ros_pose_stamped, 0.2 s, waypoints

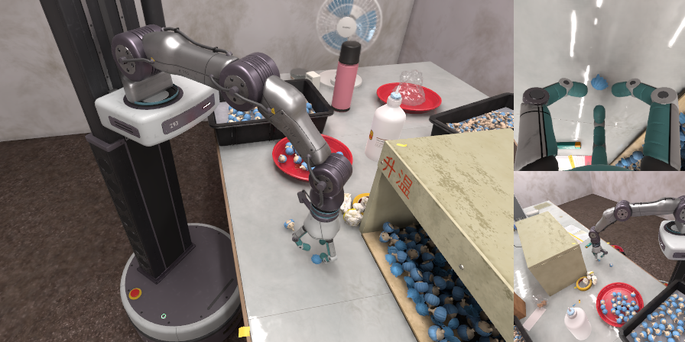R 541 -3 32, 1 0 -100, 88 47 1, 32, tips 0 -22 111, 20 11 111, -20 11 111. Camera 685 -454 646, -44 63 -64, 83 56 -1
pose: {position: {x: 0.5411, y: -0.0028, z: 0.0322}, orientation: {x: 0.517, y: 0.856, z: 0.001, w: 0.003}}
gripper: {position: 0.0319}
thumb: {thumb_x: 0.0000, thumb_y: -0.0224, thumb_z: 0.1113}
index: {index_x: 0.0199, index_y: 0.0115, index_z: 0.1114}
middle: {middle_x: -0.0195, middle_y: 0.0113, middle_z: 0.1114}

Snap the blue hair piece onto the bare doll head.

pose: {position: {x: 0.5422, y: -0.0042, z: 0.0245}, orientation: {x: 0.498, y: 0.867, z: 0.001, w: 0.003}}
gripper: {position: 0.0325}
index: {index_x: 0.0199, index_y: 0.0116, index_z: 0.1113}
middle: {middle_x: -0.0196, middle_y: 0.0114, middle_z: 0.1113}
